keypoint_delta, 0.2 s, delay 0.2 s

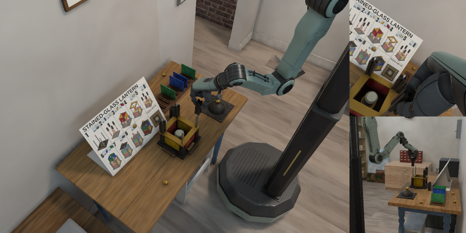R 115 994 846, -7 100 -6, -80 -2 61, 8, tips 20 36 149, 21 74 151, 9 54 75, -14 52 67. Base. Camera 1285, 0 79 61, 100 -1 0

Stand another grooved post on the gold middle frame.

R498507501494499504507500494t502515496i502485495m500500500r500500500 B500500500
